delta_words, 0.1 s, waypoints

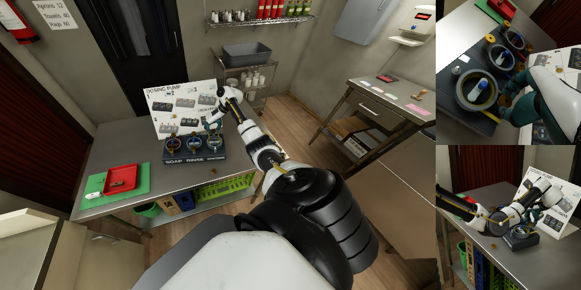R -24 577 583, 1 100 0, -98 1 -18, 18, tips 15 29 124, 24 63 126, 6 62 124, -10 43 56, -22 42 51. Base. Head -40 50. Camera 682, 0 77 64, 100 0 0

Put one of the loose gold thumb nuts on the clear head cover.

R up 1 tipaway 1 cw 34 tipleft 1 close 16t505527490i498484494m500490496r500500500l500500500 B500500500 E503500
